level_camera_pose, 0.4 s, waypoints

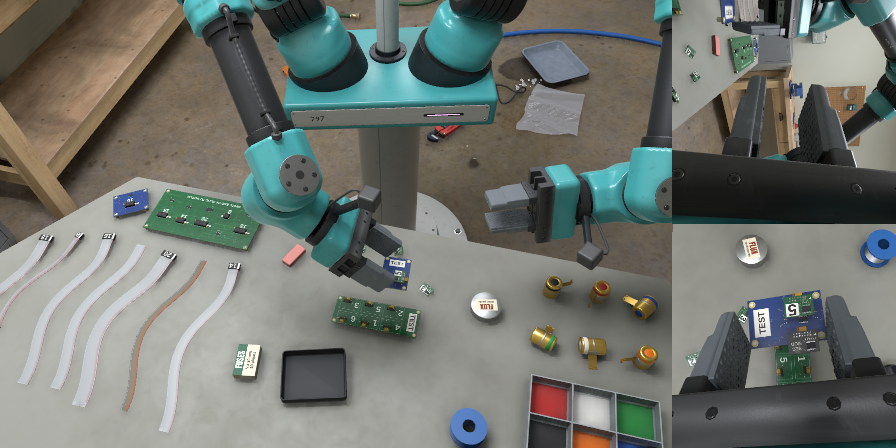R 13 669 435, 77 58 -27, -20 -18 -96, 59. L 172 620 480, -100 6 -6, -8 -96 29, 28. Camera 817, -7 79 60, 100 9 0
R503667359577558473480482404059 L543655370400506494492404529028

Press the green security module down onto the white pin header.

R494673353554567449438490422049 L543655370400506495492404528028
